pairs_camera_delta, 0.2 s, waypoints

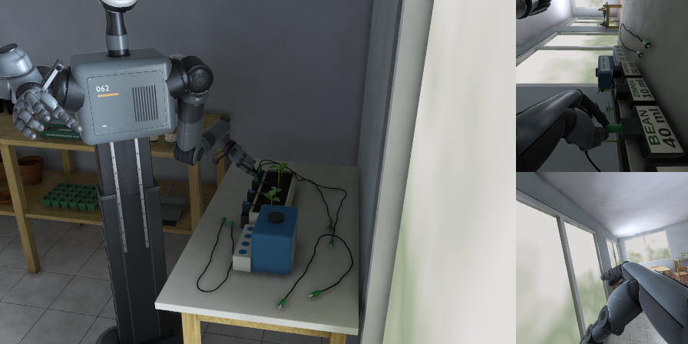R -413 -99 1048, 75 62 -20, -24 -2 -97, 96, tips 17 -13 122, 29 106 123, 6 107 125, -18 107 121. L -11 1 2020, 81 57 13, -4 -15 99, 0, tips 15 -42 122, 24 -57 125, 6 -45 63, -13 -42 57. Base. Camera 997, 1 -90 -43

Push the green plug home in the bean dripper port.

R: position x=+4 y=-3 z=+2 rotation rx=-0.2 ry=-0.1 rz=+0.2 | L: position x=+1 y=+2 z=-1 rotation rx=+0.1 ry=-0.5 rz=+0.7 thumb thumb_x=+4 thumb_y=-18 thumb_z=-8 index index_x=-2 index_y=+25 index_z=-12 middle middle_x=+0 middle_y=+0 middle_z=+0 ring ring_x=+0 ring_y=-1 ring_z=+0 | base forward=+0 left=+0 turn_left=+0.0
